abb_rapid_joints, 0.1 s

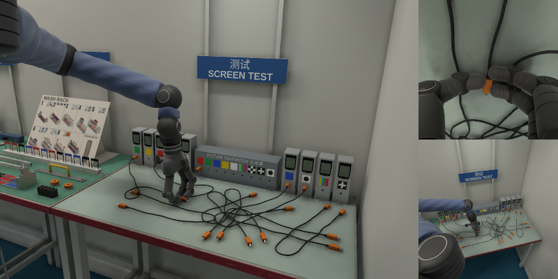R joints 81 -6 111 122 67 -22 -164, 415 -620 6, -2 -14 -99, 79 -61 7, 4, tips 0 -15 159, 15 10 159, -15 14 160. Torso joints 769. Base. Camera -601 -590 543, 95 -12 -30, -12 -99 2
MoveAbsJ [80.8,-6.1,111.3,121.9,67.2,-21.8,-164.1], vmax, fine, tool0;
g_MoveTo 3.9;
Set_thumb [0.0,-14.8,158.8];
Set_index [15.2,9.6,159.0];
Set_middle [-15.2,13.5,159.8];
Set_torso [769.1];
Set_base [0.0,0.0,0.0];

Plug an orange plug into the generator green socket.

MoveAbsJ [82.0,-6.5,110.1,122.7,67.6,-19.9,-161.5], vmax, fine, tool0;
g_MoveTo 0.0;
Set_thumb [0.0,3.9,145.5];
Set_index [15.2,-4.1,151.0];
Set_middle [-15.2,-2.5,151.1];
